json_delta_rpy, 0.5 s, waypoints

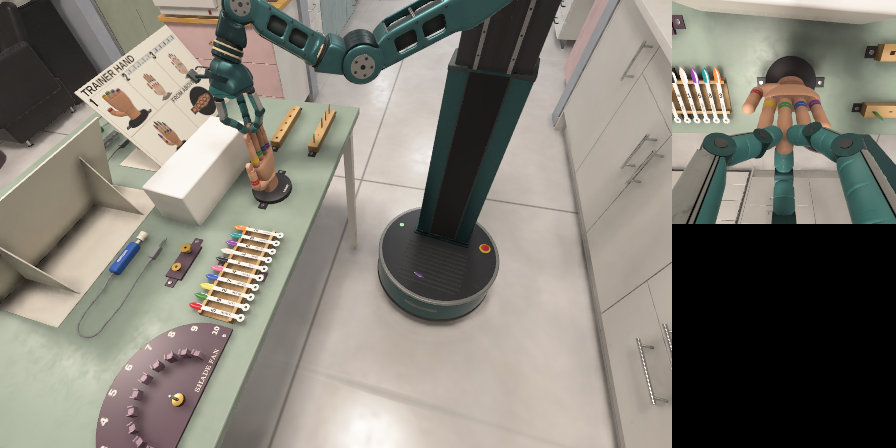R 407 -488 1088, 1 6 -100, -92 38 1, 7, tips 0 -11 152, 10 6 151, -11 6 152. Base. Camera 922 9 1556, -54 -30 -79, -41 91 -7

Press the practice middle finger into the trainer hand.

{"arm": {"position": {"x": 0.1, "y": -0.3, "z": 4.5}, "rotation": {"roll": 0.1, "pitch": 0.3, "yaw": 0.0}, "grip": 0.00, "thumb": {"thumb_x": -1.0, "thumb_y": 15.0, "thumb_z": -8.0}, "index": {"index_x": -17.9, "index_y": -8.9, "index_z": -11.8}, "middle": {"middle_x": 20.7, "middle_y": -13.9, "middle_z": -14.5}}}
